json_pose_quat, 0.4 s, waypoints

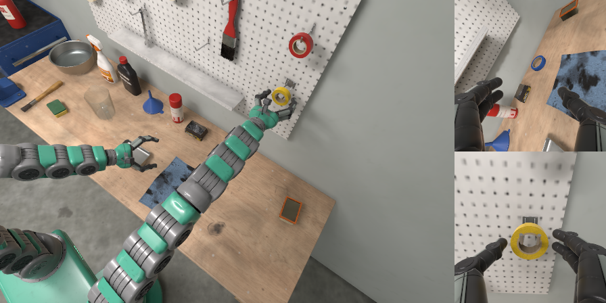R 983 -108 510, 98 17 -5, 17 -98 9, 73, tips 0 -46 146, 12 44 147, -12 44 147. L 608 153 248, 86 -28 -43, -52 -47 -72, 89, tips 0 54 145, 12 -53 147, -12 -53 147. Camera 415 -352 1105, 41 31 -85, 70 -71 8
{"right": {"position": [0.983, -0.108, 0.510], "rotation": [0.025, -0.718, -0.095, -0.689], "gripper": 0.073, "thumb": [0.000, -0.046, 0.146], "index": [0.012, 0.044, 0.147], "middle": [-0.012, 0.044, 0.147]}, "left": {"position": [0.608, 0.153, 0.248], "rotation": [0.159, -0.691, 0.490, -0.508], "gripper": 0.089, "thumb": [0.000, 0.054, 0.145], "index": [0.012, -0.053, 0.147], "middle": [-0.012, -0.053, 0.147]}}

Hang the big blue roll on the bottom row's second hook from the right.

{"right": {"position": [0.970, -0.109, 0.510], "gripper": 0.074, "thumb": [0.000, -0.047, 0.146], "index": [0.012, 0.045, 0.147], "middle": [-0.012, 0.045, 0.147]}, "left": {"position": [0.617, 0.150, 0.245], "rotation": [0.152, -0.705, 0.484, -0.496], "gripper": 0.098, "thumb": [0.000, 0.061, 0.145], "index": [0.012, -0.060, 0.147], "middle": [-0.012, -0.060, 0.147]}}
